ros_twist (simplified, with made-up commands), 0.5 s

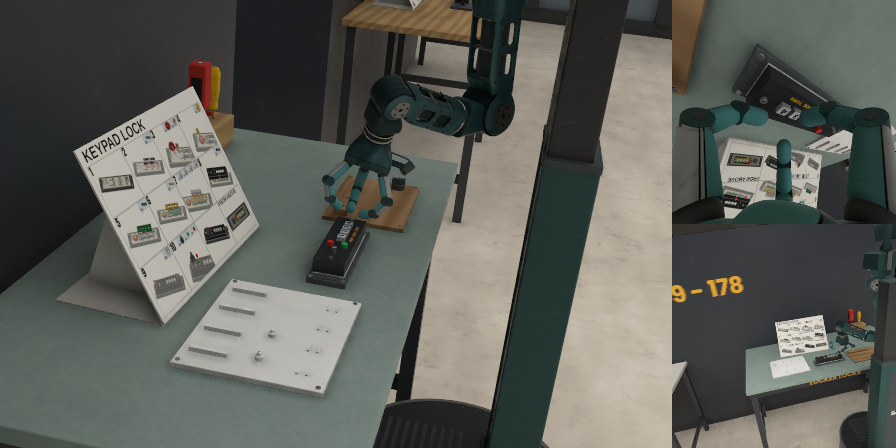R 274 183 67, 19 34 -92, -17 93 31, 40, tips 0 -29 137, 24 14 136, -25 14 137. Base. Camera 1 1753 744, 17 -90 -40, -97 -22 9

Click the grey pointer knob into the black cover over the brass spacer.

twist: {linear: {x: 0.017, y: -0.069, z: -0.019}, angular: {x: 0.38, y: 0.00, z: -1.38}}
gripper: {position: 0.040}
thumb: {thumb_x: 0.000, thumb_y: 0.000, thumb_z: 0.000}
index: {index_x: 0.000, index_y: 0.000, index_z: 0.000}
middle: {middle_x: 0.000, middle_y: 0.000, middle_z: 0.000}
cmd_vel: {linear: {x: 0.000, y: 0.000}, angular: {z: 0.000}}
